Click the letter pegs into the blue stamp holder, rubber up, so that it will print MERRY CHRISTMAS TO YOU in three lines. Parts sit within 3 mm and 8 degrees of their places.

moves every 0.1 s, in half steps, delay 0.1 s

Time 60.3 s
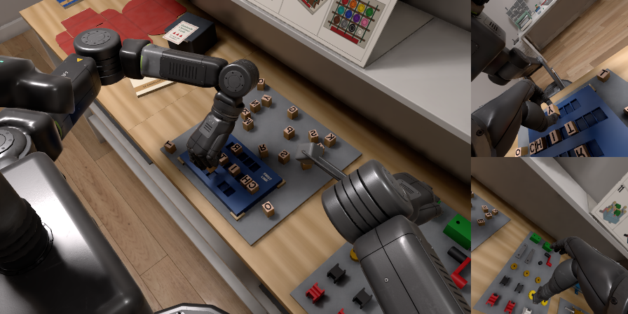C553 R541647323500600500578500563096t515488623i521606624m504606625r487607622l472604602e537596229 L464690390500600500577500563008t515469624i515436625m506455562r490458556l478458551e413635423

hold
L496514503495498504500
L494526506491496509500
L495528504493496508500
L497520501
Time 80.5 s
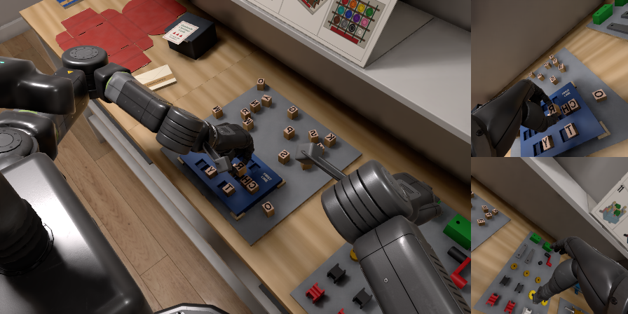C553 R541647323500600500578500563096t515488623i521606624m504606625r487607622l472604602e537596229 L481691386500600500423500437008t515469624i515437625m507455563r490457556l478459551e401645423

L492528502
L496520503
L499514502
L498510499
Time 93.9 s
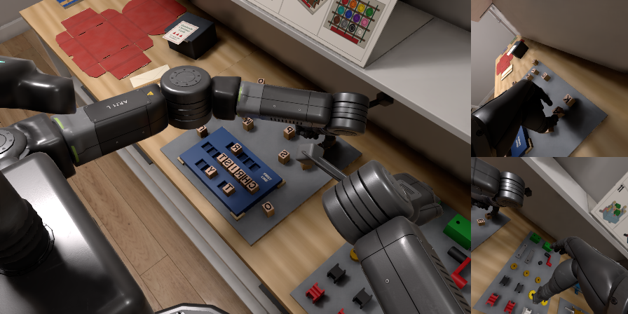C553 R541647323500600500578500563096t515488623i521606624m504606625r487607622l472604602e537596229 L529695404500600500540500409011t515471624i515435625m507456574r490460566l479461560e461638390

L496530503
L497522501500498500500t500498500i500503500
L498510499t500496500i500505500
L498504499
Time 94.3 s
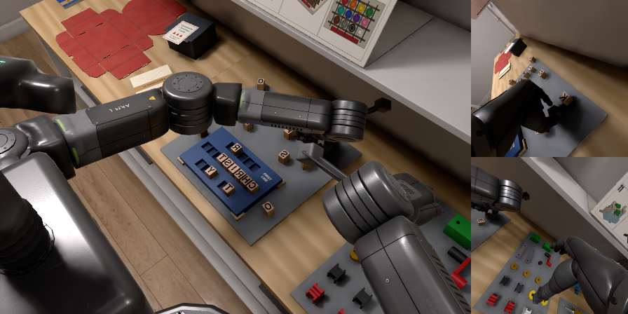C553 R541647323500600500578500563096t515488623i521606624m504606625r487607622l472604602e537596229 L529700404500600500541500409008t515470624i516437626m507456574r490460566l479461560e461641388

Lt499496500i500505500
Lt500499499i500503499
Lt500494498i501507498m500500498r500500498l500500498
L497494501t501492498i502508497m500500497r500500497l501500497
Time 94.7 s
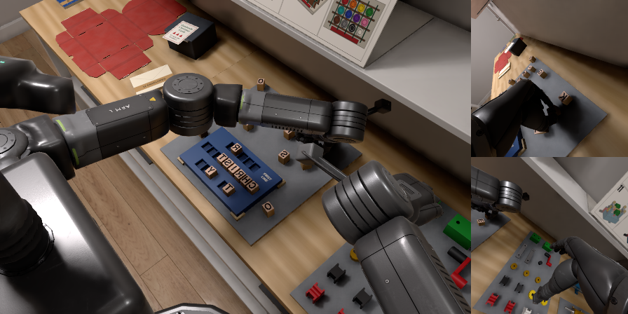C553 R541647323500600500578500563096t515488623i521606624m504606625r487607622l472604602e537596229 L529700404500600500541500409006t515469624i515439625m507456574r490460566l479461559e461641388

L497476501i501507498
L497456501500502500500i501508498m500500497r500500497l501499497
L493450501500506500500t501492498m500500497r500500497
L486456501500514500500m500500497l500500498
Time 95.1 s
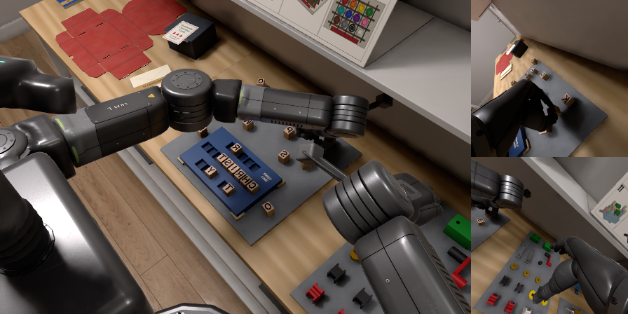C553 R541647323500600500578500563096t515488623i521606624m504606625r487607622l472604602e537596229 L529693404500600500540500408005t515468624i515440626m507456570r490460561l479460555e460638391

L469466503498534499500m500500497r500500497l500500498
L454472504498556499500e430482585
L437482506500576500500m500500497r500499497l500499498e402480599
L426488505500588500500e385482596
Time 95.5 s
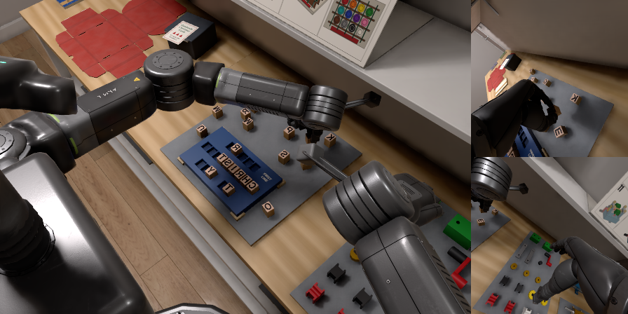C553 R541647323500600500578500563096t515488623i521606624m504606625r487607622l472604602e537596229 L521688405500600500505500400005t515468624i515440626m507456567r490460559l479460553e447635406

L422492505500594500500m500500497l500499498e371484588
L423492503500596500500m500500497r499499499e365484574
L423494503499596502500e359482561
L422494505497596501500e356486546
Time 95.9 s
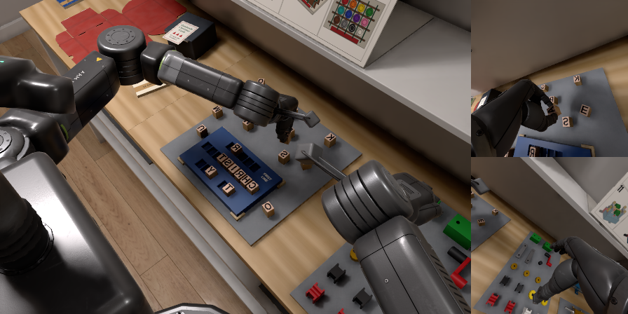C553 R541647323500600500578500563096t515488623i521606624m504606625r487607622l472604602e537596229 L505687406500600501442501418005t515468624i515440626m507456564r490459557l478459552e420631421

L424498506497594501500m500499499r500499499e356486532
L425498504498594499500e361484519
L429498504498590499500e379476508
L434500504498584499500e400476499
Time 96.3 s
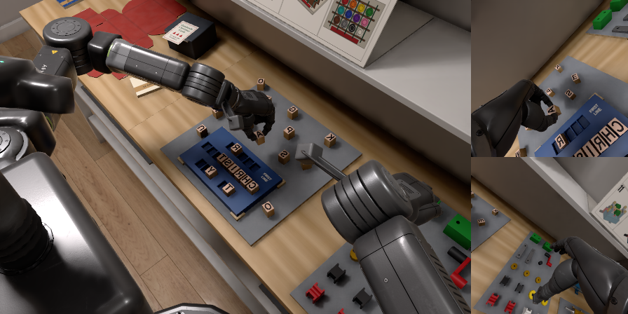C553 R541647323500600500578500563096t515488623i521606624m504606625r487607622l472604602e537597229 L490687406499600500405499470006t515468624i515440626m507455563r490458556l478459551e393628426

L438500504498580499500e416480494
L440502505498576499500
L443500507498574499500
L444502506498574499500
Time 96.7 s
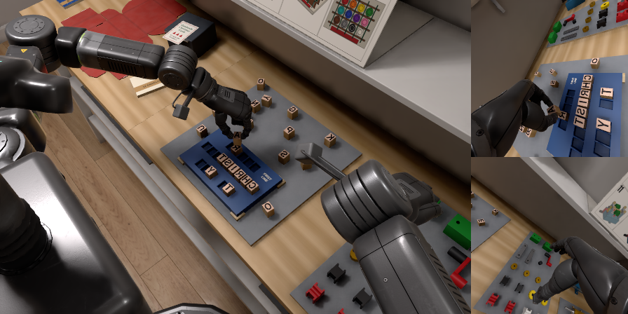C553 R541647323500600500578500563096t515488623i521606624m504606625r487607622l472604602e537596229 L477688407500600501403500523006t515468624i515440626m507455563r490458556l478459551e379625424

L443502503498574499500
L446502502499570502500
L451504502499564502500
L462502502499552502500
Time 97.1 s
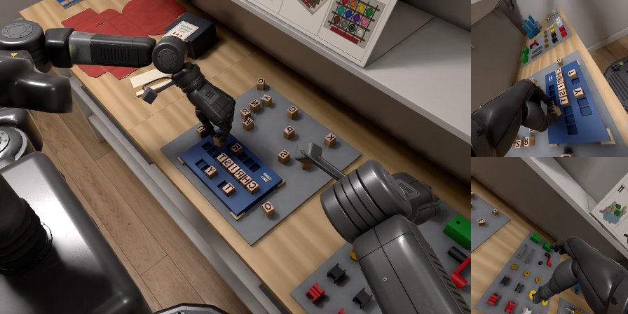C553 R541647323500600500578500563096t515488623i521606624m504606625r487607622l472604602e537596229 L466689408500600501425500566006t515468624i515440626m507455563r490458556l478459551e374627423

L476500503497534501500
L488500500499518502500
L496504500
L499506497
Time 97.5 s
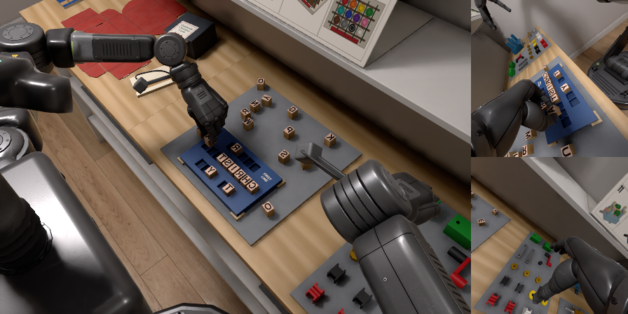C553 R541647323500600500578500563096t515488623i521606624m504606625r487607622l472604602e537596229 L463689408500600500437500577006t515468624i515440626m507455563r490458556l478459551e375628423

L498506499
hold
hold
hold
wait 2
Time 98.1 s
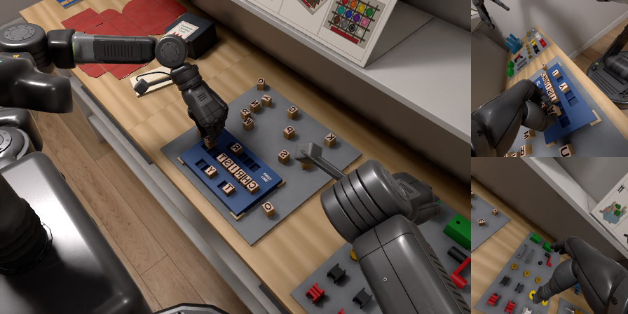C553 R541647323500600500578500563096t515488623i521606624m504606625r487607622l472604602e537596229 L463690408500600500437500577006t515468624i515440626m507455563r490458556l478459551e375628423

L501498498
L502496497
hold
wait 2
L497510496
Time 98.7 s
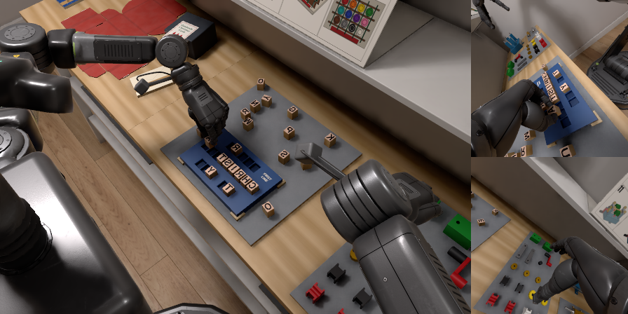C553 R541647323500600500578500563096t515488623i521606624m504606625r487607622l472604602e537596229 L463690408500600500437500577006t515468624i515440626m507455563r490458556l478459551e375628423

L497522496498498499500e496500500
L497526496
L498520499
L499516497
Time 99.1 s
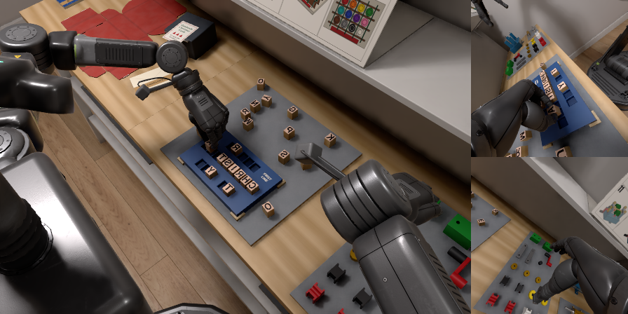C553 R541647323500600500578500563096t515488623i521606624m504606625r487607622l472604602e537596229 L463695407500600499436501577006t515468624i515440626m507455563r490458556l478459551e375629423

L498510499
L500504500
hold
hold
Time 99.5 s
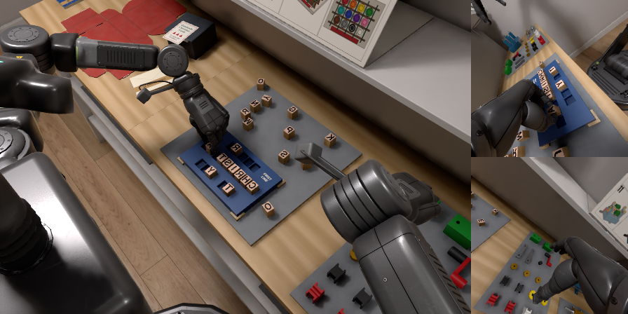C553 R541647323500600500578500563096t515488623i521606624m504606625r487607622l472604602e537596229 L463696408500600499436501577006t515468624i515440626m507455563r490458556l478459551e376629423

hold
L498500499500498500500t502483494i503516493m500500502r500500501l500500501
Lt504471487i506528486
L498500499500498500500t505463482i507535481
Lm500500499r500499499l500500499
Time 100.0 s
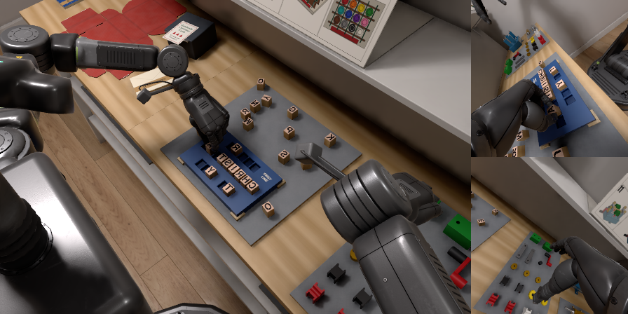C553 R541647323500600500578500563096t515488623i521606624m504606625r487607622l472604602e537596229 L463696408500600499435501576004t516467624i516440625m507455564r490458557l478459552e375630423

L498504499
L498510499i507535480
L498514499
L497518501
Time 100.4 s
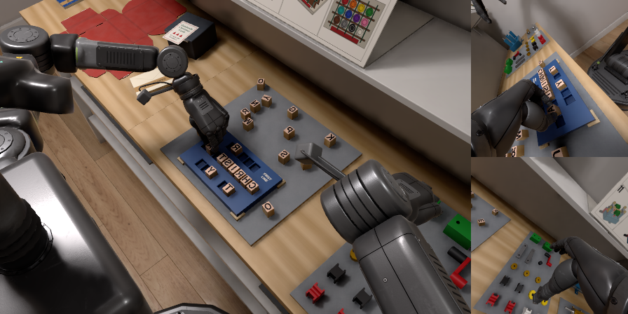C553 R541647323500600500578500563096t515488623i521606624m504606625r487607622l472604602e537596229 L463697408500600499435501576003t516466624i516440625m507455563r490457556l478459551e375630423

L497518501
L499516502500500500500
L500510500
L498510499
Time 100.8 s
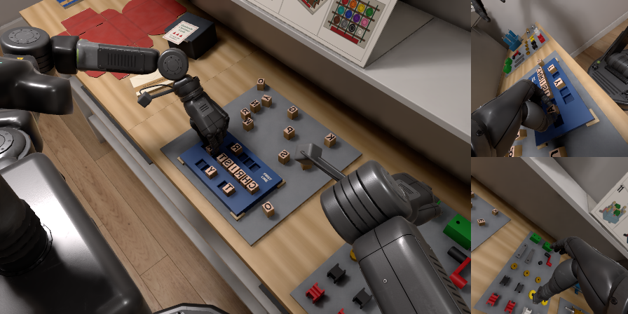C553 R541647323500600500578500563096t515488623i521606624m504606625r487607622l472604602e537596229 L463699408501600499435501576003t516466624i516440625m507455563r490457556l478459551e375630423

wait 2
L500504500t502481493i503519492
L500500500t500499500i500501500
L501500498t500501500i500499500
Lt500501500i500499500
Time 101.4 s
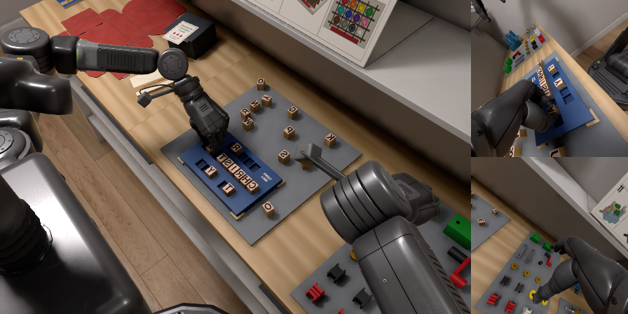C553 R541647323500600500578500563096t515488623i521606624m504606625r487607622l472604602e537596229 L463699408501600499435501576006t516468624i516439625m507455563r490457556l478459551e375630423

Lt500501500i500498500
L500494500t500502500i500498500
L498478499i500497500
L500462500500498500500t500502499
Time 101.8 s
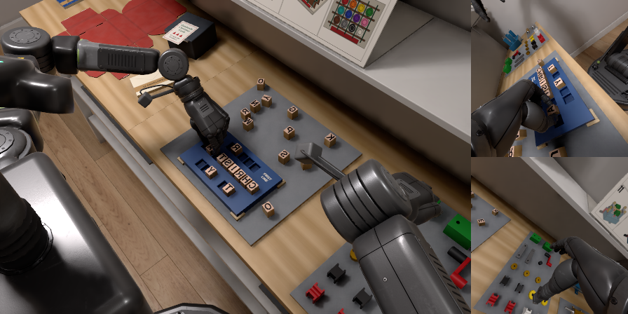C553 R541647323500600500578500563096t515488623i521606624m504606625r487607622l472604602e537596229 L463698408501600499435501576009t515470624i516437625m507455563r490457556l478459551e375630423

L505462503500488500500t500503500i500497500m500501505r500501504l501502502
L513472510500476500500m499501506l501502505
L523482517500458500500m499500506r500503504l500501504
L531486526500442500500m500500502r500501505l500500503e494486499
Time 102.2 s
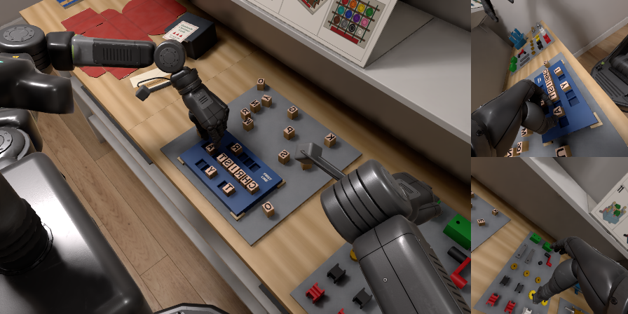C553 R541647323500600500578500563096t515488623i521606624m504606625r487607622l472604602e537596229 L465692409501600499427501568013t515473624i516434625m507456568r490458560l479461554e374628423

L537490532500426500500i499499500m500500502r500501505l500500502e494484499
L540492536500418500500m500500502e502482501
L540494536500416500500l500500502e510488503
L541496534502418501500m500500502r500500501e518500505
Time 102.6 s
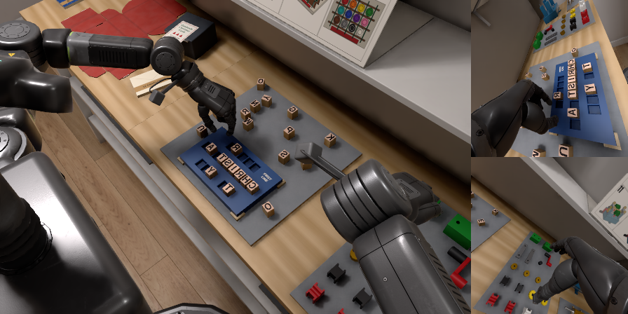C553 R541647323500600500578500563096t515488623i521606624m504606625r487607622l472604602e537596229 L472691416500600499403500523014t515473624i515432625m506456570r490460565l478461557e374625423

L542500535502418501500m500500502r500500501l501500502e531522506
L546502537503412499500m500500502e544536506
L543504538503412499500m500500502e555532508
L538504535503422499500m500500502l500500501
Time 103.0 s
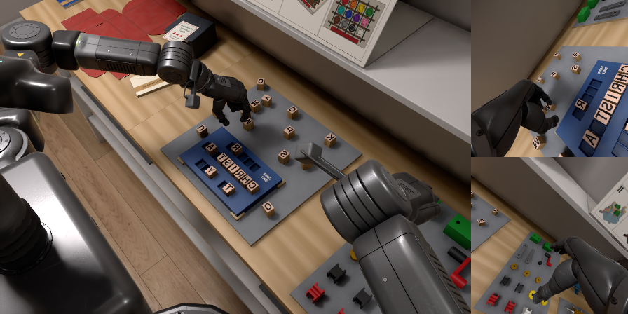C553 R541647323500600500578500563096t515488623i521606624m504606625r487607622l472604602e537596229 L481691423500600499406500465014t515474624i515432625m506456572r490460566l479461559e382630425

L530506528502440501500
L520510518502460501500
L510510508502478501500
L502510501
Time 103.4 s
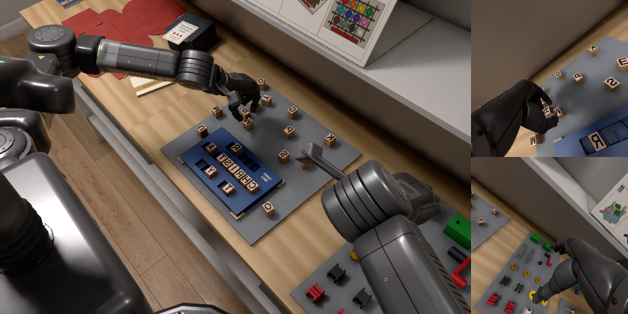C553 R541647323500600500578500563096t515488623i521606624m504606625r487607622l472604602e537596229 L486693429500600500425500433014t515474624i515432625m507456574r490460566l479461560e390633425

hold
L498502499
hold
hold
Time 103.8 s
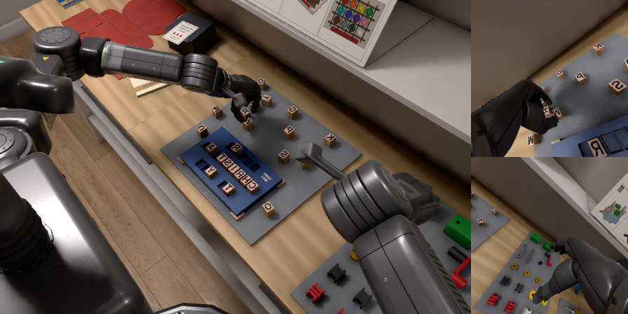C553 R541647323500600500578500563096t515488623i521606624m504606625r487607622l472604602e537596229 L487694429500600500427500432014t515474624i515432625m507456574r490460566l479461560e391633425

hold
L498512499
L497526498500498500500
L497530498
L498522499t500498500i500503500
